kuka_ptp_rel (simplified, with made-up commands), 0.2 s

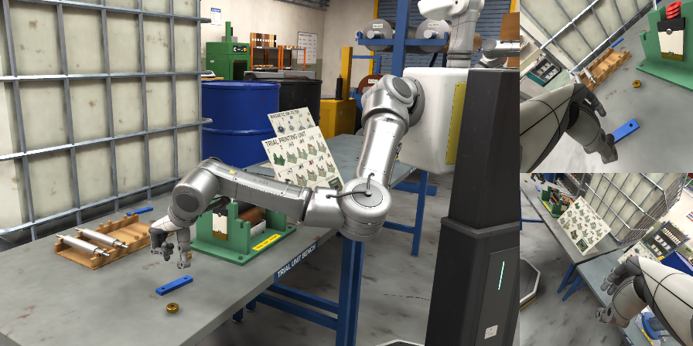R joints 81 123 -73 127 136 -58 -40, 406 -448 352, 0 0 -100, 57 82 0, 34, tips 14 26 134, 25 76 136, 7 76 136, -11 76 131. L joints -44 39 61 96 77 -69 -28, 80 809 63, 0 -2 -100, -93 -38 0, 23, tips 15 -23 122, 17 -78 123, 7 -47 80, -11 -43 71. Torso joints 718. Base. Camera -851 1033 539, 87 -41 -26, -42 -91 2

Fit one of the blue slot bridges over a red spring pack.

R: GRIP(33.9)
L: PTP_REL {A1 0.22, A2 -0.21, A3 -0.29, A4 -0.16, A5 -0.65, A6 0.53, A7 0.23}
